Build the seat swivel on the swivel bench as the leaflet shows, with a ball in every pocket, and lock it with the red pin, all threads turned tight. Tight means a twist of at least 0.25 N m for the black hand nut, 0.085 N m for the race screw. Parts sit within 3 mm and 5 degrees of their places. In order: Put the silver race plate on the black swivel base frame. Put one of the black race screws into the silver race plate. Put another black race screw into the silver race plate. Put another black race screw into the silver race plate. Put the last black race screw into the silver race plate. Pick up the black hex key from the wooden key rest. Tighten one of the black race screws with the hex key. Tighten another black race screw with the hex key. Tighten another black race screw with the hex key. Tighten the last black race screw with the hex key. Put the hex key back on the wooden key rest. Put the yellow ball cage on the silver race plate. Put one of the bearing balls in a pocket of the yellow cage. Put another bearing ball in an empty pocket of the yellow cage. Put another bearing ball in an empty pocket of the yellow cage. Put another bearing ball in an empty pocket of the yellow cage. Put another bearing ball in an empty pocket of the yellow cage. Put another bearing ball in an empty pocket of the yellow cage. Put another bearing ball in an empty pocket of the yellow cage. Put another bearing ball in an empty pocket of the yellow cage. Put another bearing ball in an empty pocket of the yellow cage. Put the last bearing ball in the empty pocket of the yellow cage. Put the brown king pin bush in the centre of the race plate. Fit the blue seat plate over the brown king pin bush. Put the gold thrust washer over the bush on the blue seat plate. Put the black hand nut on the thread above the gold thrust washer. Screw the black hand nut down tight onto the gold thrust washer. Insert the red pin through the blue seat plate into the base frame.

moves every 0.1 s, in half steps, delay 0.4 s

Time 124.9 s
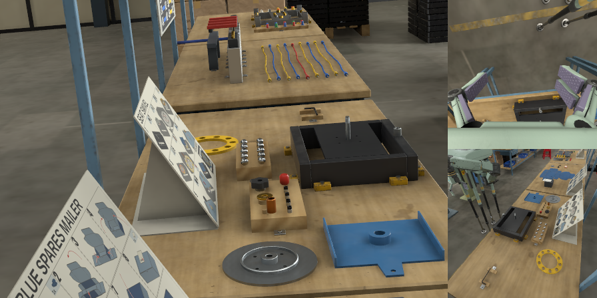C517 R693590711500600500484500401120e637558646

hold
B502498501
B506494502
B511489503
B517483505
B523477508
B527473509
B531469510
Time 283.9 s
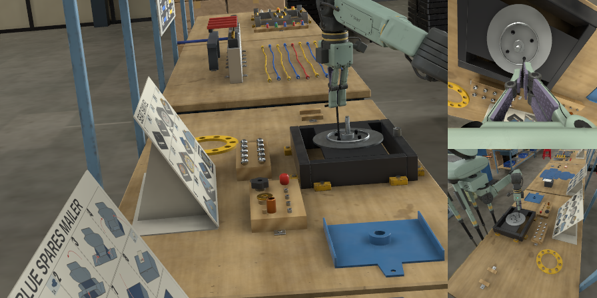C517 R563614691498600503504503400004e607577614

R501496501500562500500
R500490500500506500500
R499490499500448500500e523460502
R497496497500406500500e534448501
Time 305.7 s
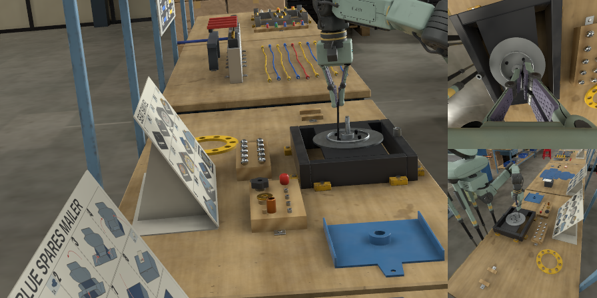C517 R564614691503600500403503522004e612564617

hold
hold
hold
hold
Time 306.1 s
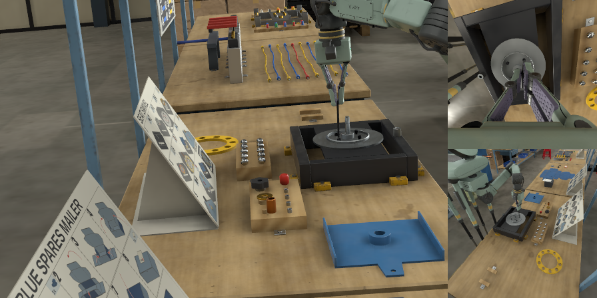C517 R564613691504600498403505522004e611563618

R500502500
R500506500
R500506500
R500506500
R500504500
R500504500
R500504500
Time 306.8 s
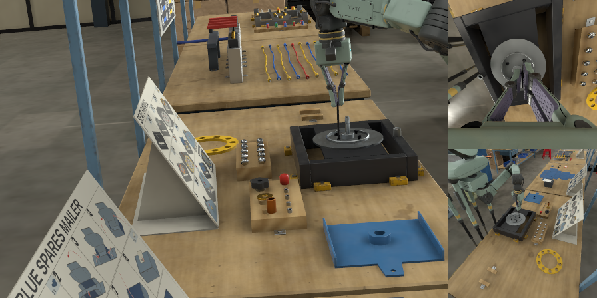C517 R564614691504600498403505522004e611563618

R500504500
R500504500
R500500500
hold
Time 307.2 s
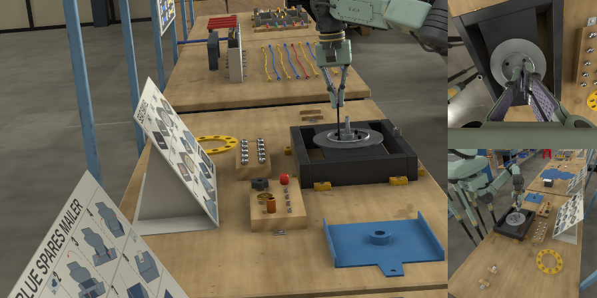C517 R564615691504600498403505522004e611563618

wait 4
R500498500500500500508
hold
hold
hold
R500504500e491516495
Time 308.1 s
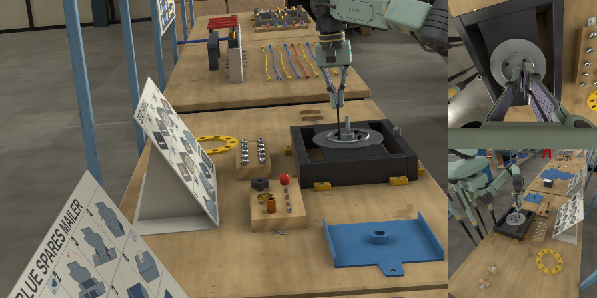C517 R564615691504600498403505522004e611563618

Re487528491
R500506500501500501500e488528492
R500508500e491524492
R500510500503500500500
hold
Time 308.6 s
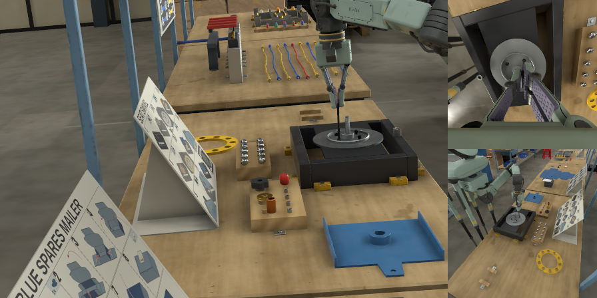C517 R564615691504600498403505522005e610566617

hold
hold
R497500500
R497498500499500501490
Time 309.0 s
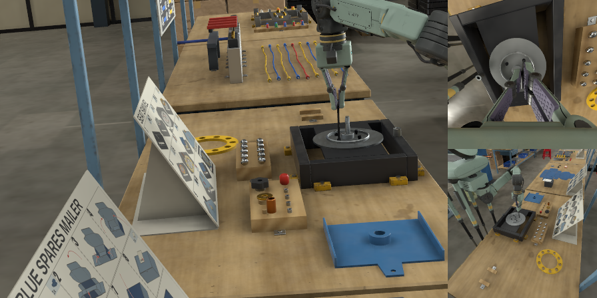C517 R564616691504600500403504522005e609569615

R500496500
hold
hold
hold
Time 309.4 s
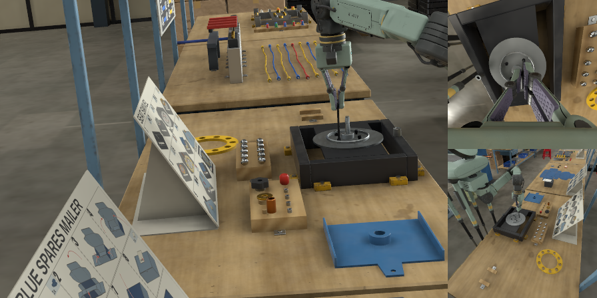C517 R564616691504600499403504522005e609569616

hold
hold
hold
hold
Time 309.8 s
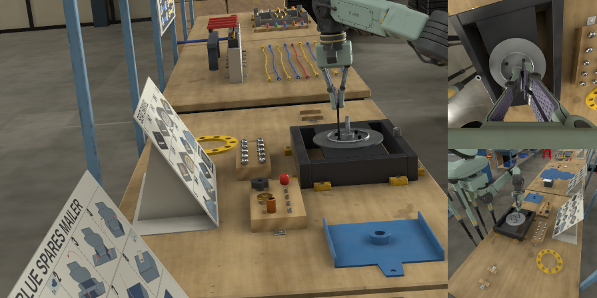C517 R564615691503600499402503522004e609569616

hold
R499502501
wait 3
R500500500501546501500
R501500499501592501500
R501500499500608500500e477536498
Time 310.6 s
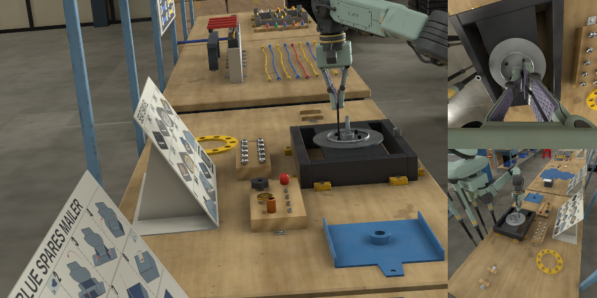C517 R564615691503600499402504522004e609569616

R501500499500608500500e489516501
R501500499500606500500e499500501
R501500499500606500500e504496501
R501500499500610500500e506498500
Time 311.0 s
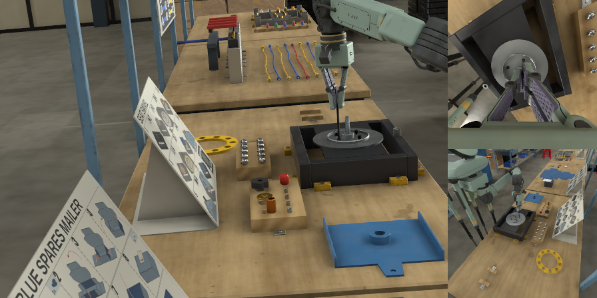C517 R564615691502600498428503570004e605575615

R501500499499608499500e504498498
R500500497499608499500e504498498
R499500499500610497500e500510494
R500500500501610499500e504508496
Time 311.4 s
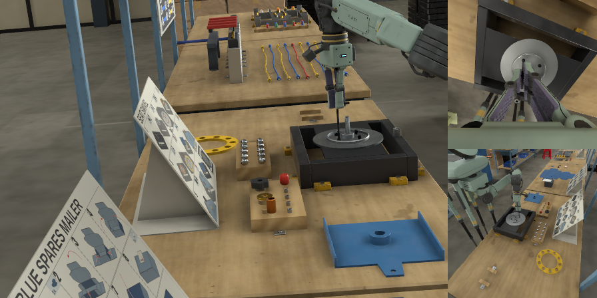C517 R564615691499600497501503600004e606575615

R500500500500608500500e510498495
R500500500500610500500e504506496
R499500499499608499500e504504496
R499500499499608499500e508496497
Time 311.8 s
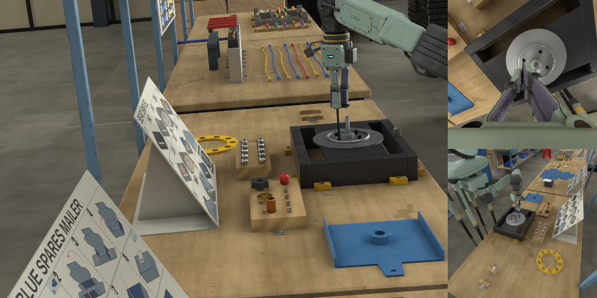C517 R564615690498600497566503575004e606576614

R499500499500610500500e501510496
R500500500500608500500e501506496
R500500500499606499500e504494498
R500500500499608499500e497504500
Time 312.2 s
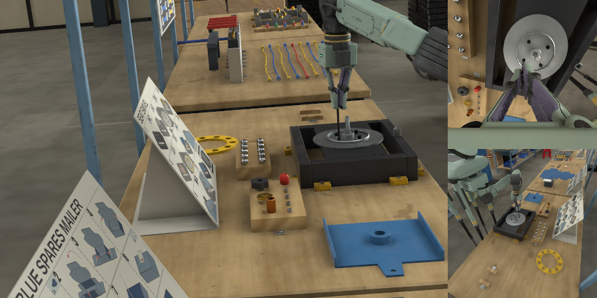C517 R564615690496600500600504492004e608576613

R499500501500608500500e497504500
R499500501500612500500e501494501
R499500501500604500500e496500502
R500500500499578501500e492510500
